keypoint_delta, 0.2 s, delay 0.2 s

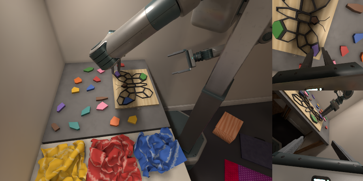R 300 634 960, -91 41 3, -27 -65 71, 128. L -113 651 867, 0 100 0, -84 0 -55, 36. Base. Camera 691, 3 69 72, 100 -5 0

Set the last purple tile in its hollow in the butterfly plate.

R500500499500500501500500501 L430496424471499459520502542 B500500500
